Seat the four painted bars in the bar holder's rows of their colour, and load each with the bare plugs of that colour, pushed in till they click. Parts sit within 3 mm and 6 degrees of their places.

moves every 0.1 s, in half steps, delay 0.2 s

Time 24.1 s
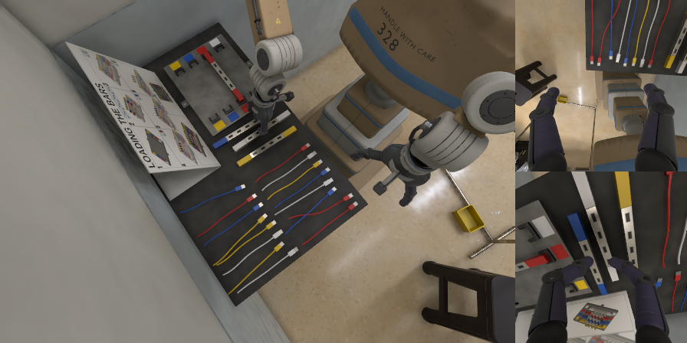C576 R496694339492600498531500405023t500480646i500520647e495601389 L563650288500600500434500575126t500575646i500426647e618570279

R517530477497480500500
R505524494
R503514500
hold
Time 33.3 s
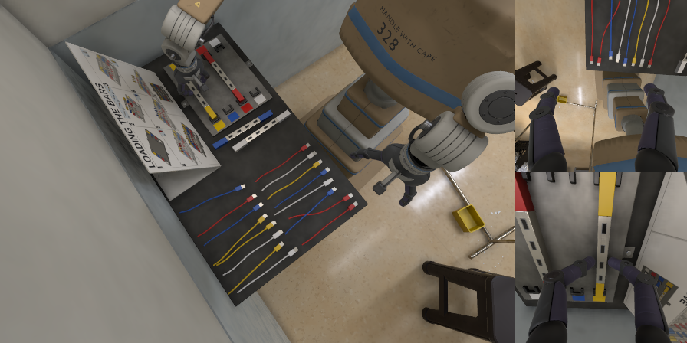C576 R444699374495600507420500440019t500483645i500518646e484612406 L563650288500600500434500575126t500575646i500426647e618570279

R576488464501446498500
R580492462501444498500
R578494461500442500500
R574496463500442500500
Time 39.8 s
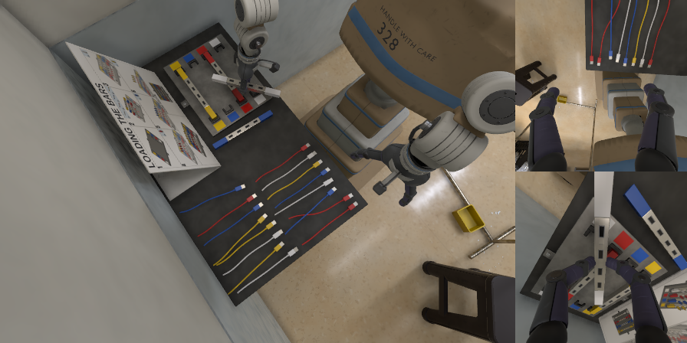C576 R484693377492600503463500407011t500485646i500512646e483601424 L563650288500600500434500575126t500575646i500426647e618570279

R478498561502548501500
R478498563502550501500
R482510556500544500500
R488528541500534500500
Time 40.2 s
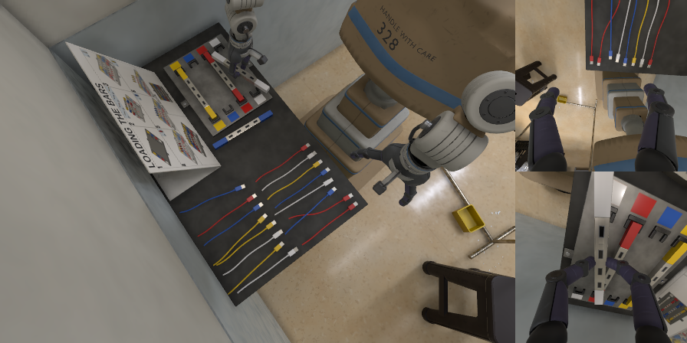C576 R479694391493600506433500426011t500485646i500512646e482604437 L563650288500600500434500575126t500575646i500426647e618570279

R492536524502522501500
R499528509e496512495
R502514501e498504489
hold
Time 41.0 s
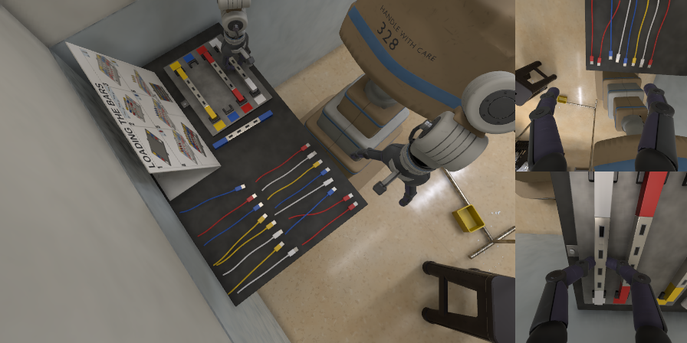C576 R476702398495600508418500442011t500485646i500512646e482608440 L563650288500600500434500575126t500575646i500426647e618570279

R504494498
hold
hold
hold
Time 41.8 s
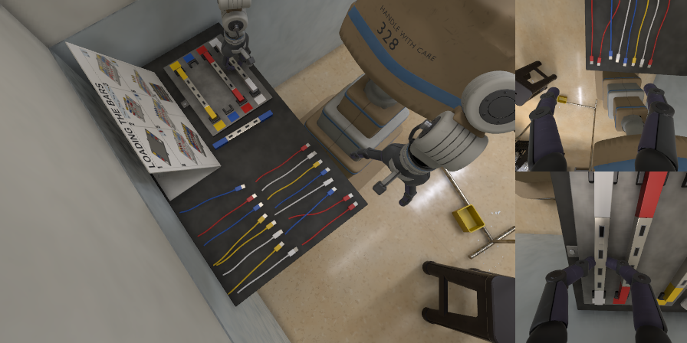C576 R476702398495600507419500442011t500485646i500512646e482608440 L563650288500600500434500575126t500575646i500426647e618570279

R503506500
R503502500
R503500500
hold
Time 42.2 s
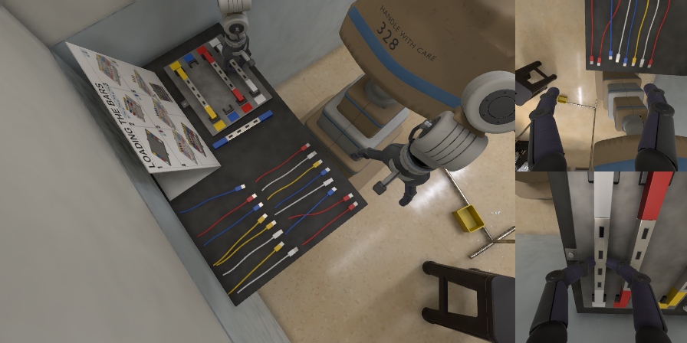C576 R476704398495600507419500442011t500485646i500512646e482609439 L563650288500600500434500575126t500575646i500426647e618570279

hold
R503494500
R503488500
R503484500
R504480501
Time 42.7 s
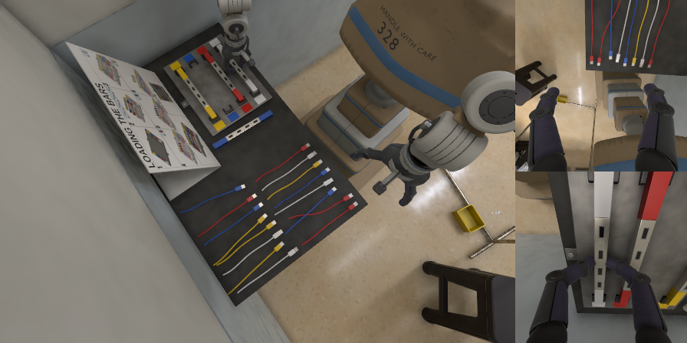C576 R476704398495600507419500442011t500485646i500512646e482609439 L563650288500600500434500575126t500575646i500426647e617570279

R504484501
hold
hold
R500496500
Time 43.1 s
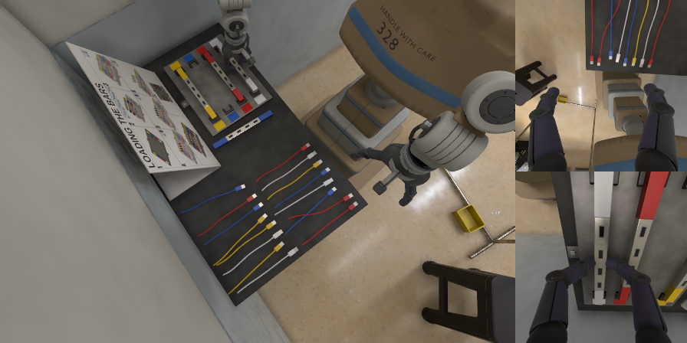C576 R476702398495600507419500442011t500485646i500512646e482608440 L563650288500600500434500575126t500575646i500426647e618570279

R500498500
R503502500
R503506500
R503506500
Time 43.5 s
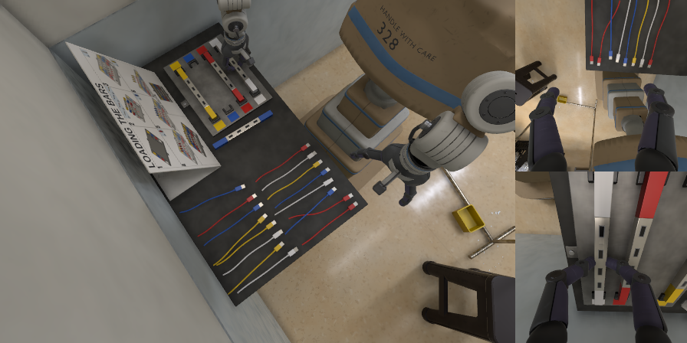C576 R476703398495600507419500442011t500485646i500512646e482609440 L563650288500600500434500575126t500575646i500426647e618570279

R503502500
R503498500
hold
hold
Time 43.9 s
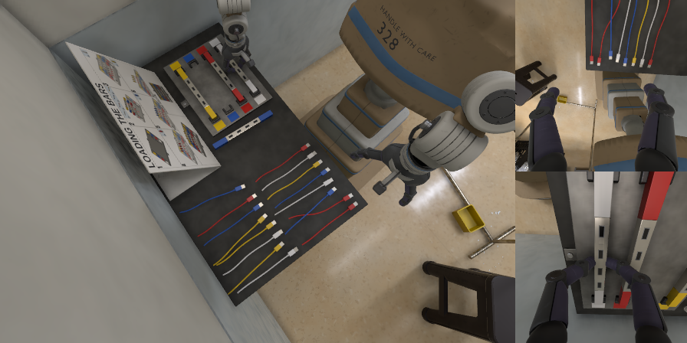C576 R476705398495600507419500442011t500485646i500512646e482610439 L563650288500600500434500575126t500575646i500426647e618570279

R502498501t500514494i500480490
Rt500501500i500499500
Rt500498500i500502500
Rt500496500i500504500
Rt500496500
Ri500503500
Rt500499500i500503500
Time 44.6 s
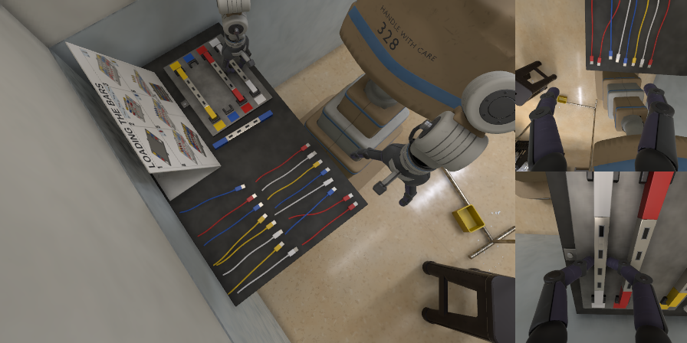C576 R476705398495600507419500442018t500481646i500516646e482610439 L563650288500600500434500575126t500575646i500426647e617570279

hold
R503488500i500502500
R503472500
R504454491500492500500
R508440476500478500500
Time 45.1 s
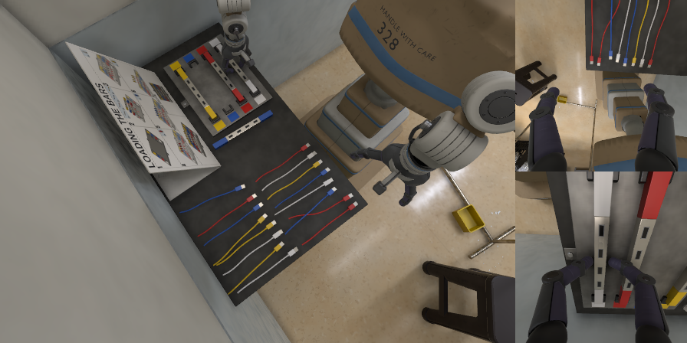C576 R476703398494600507419500442023t500480646i500519647e482609440 L563650288500600500434500575126t500575646i500426647e617570279

R509444454500464500500e504462461
R510466438500452500500
R511488431500446500500
R510494428500444500500
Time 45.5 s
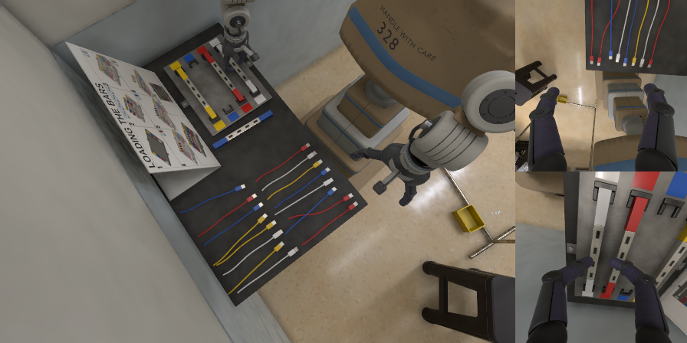C576 R477693389493600506435500424023t500480646i500520647e483602434 L563650288500600500434500575126t500575646i500426647e618570279

R511496431500444500500
R511496431500444500500
R512496429500444500500
R511498431500444500500e513492438
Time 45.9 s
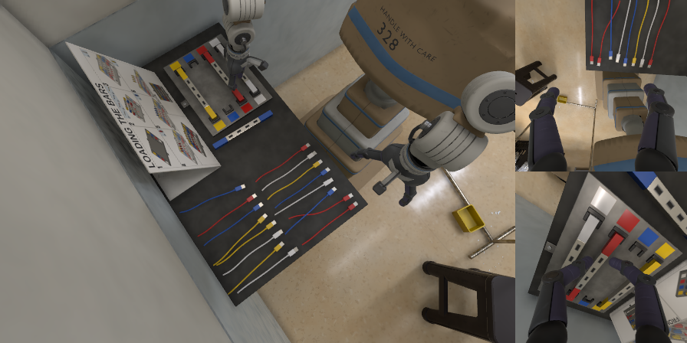C576 R478693374492600503471500404023t500480646i500520647e483601421 L563650288500600500434500575126t500575646i500426647e617570279

R510500428499442502500
R510500428497442500500
R511502431498444499500
R509502430499444502500
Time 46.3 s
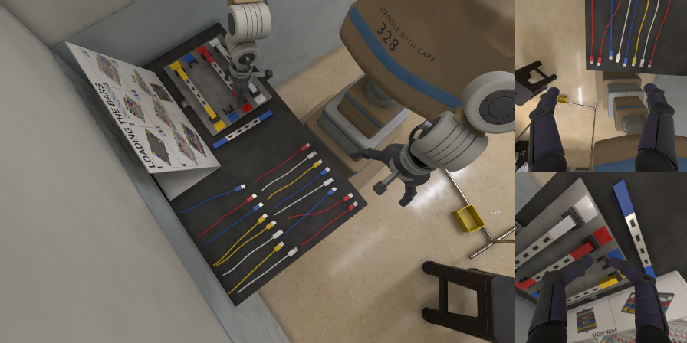C576 R480694359492600499512500401023t500480646i500520647e486600408 L563650288500600500434500575126t500575646i500426647e618570279

R508510434499446502500
R509522447499454502500
R507528463497468500500
R503526482
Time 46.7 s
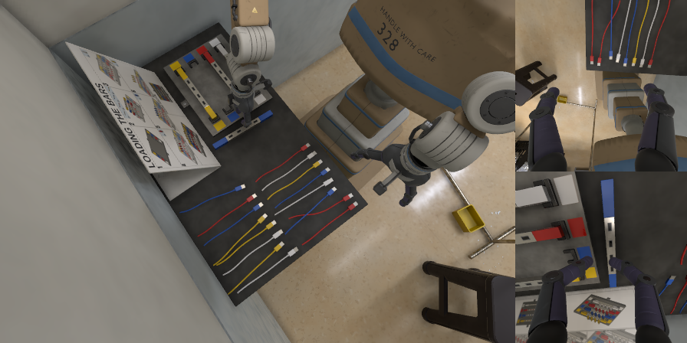C576 R482696346492600496545500411023t500480646i500520647e489601399 L563650288500600500434500575126t500575646i500426647e618570279

R502516497500496500500
R503506502
hold
hold
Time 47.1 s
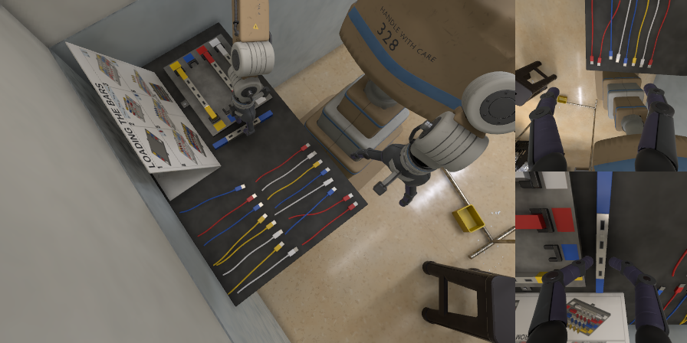C576 R482701343493600496555500416023t500480646i500520647e491605394 L563650288500600500434500575126t500575646i500426647e618570279

hold
R500498503
hold
R500498503
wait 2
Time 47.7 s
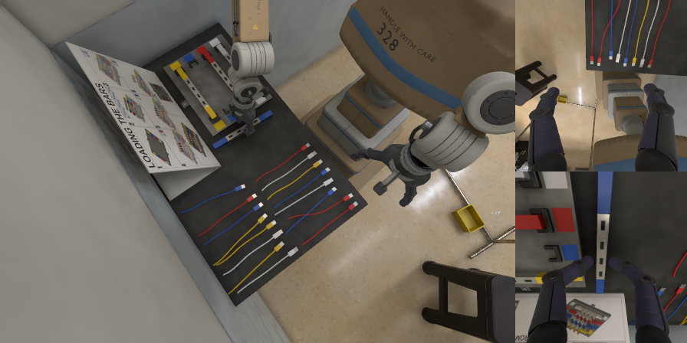C576 R482701343493600495555500416023t500480646i500520647e491605394 L563650288500600500434500575126t500575646i500426647e618570279

R503506502
R503514502499502502500
R503522502
R503526502e503516490
R503522502
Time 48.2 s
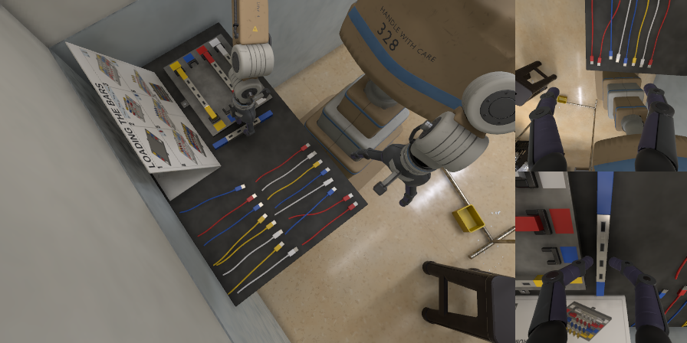C576 R482703343492600495554500416023t500480646i500520647e490606394 L563650288500600500434500575126t500575646i500426647e618570279

R502514501
hold
hold
hold
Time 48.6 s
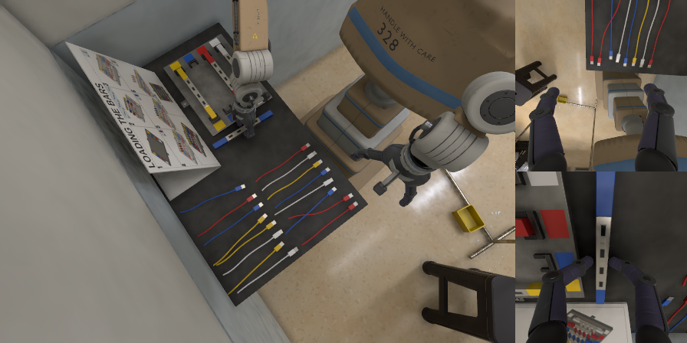C576 R482708343492600495554500416023t500480646i500520647e491609393 L563650288500600500434500575126t500575646i500426647e618570279

Rt500505500i500495500
hold
Rt500505500i500495500
Rt500505500i500500499
R502498501t500501500i500499500
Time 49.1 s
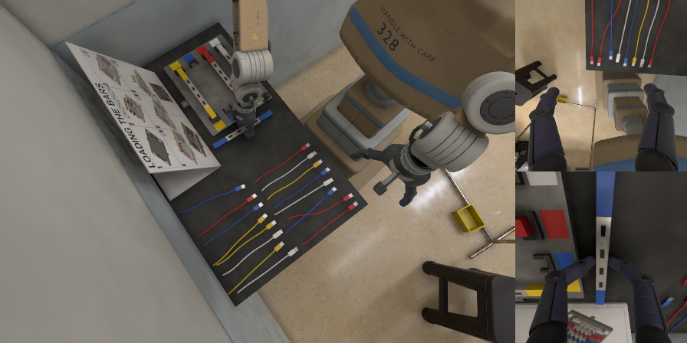C576 R482708343492600495554500416016t500484646i500517647e490609393 L563650288500600500434500575126t500575646i500426647e618570279

Rt500510496i500484494
Rt500518491i500470486
Rt500525486i500462477
R502490501t500525486i500463478
R503480502t500525486
R503460502
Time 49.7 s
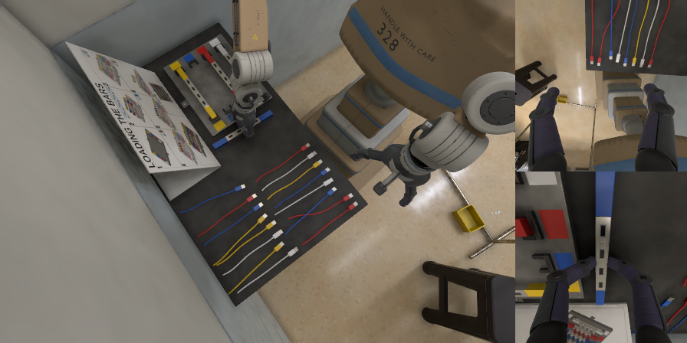C576 R482708343492600495554500416011t500486645i500514646e491609393 L563650288500600500434500575126t500575646i500426647e618570279

R501434506500502500500
R494428515500514500500
R486446532500532500500
R479468546500544500500
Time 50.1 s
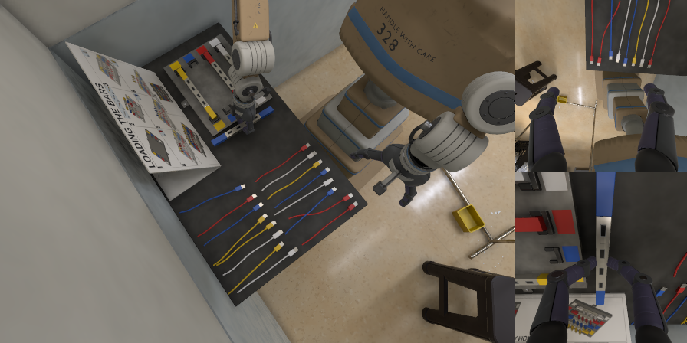C576 R482698344492600495551500414011t500487645i500515646e490603396 L563650288500600500434500575126t500575646i500426647e618570279

R476482550500548500500
R476488550500550500500e488500531
R476490550500550500500e489496532
R473490550500550500500
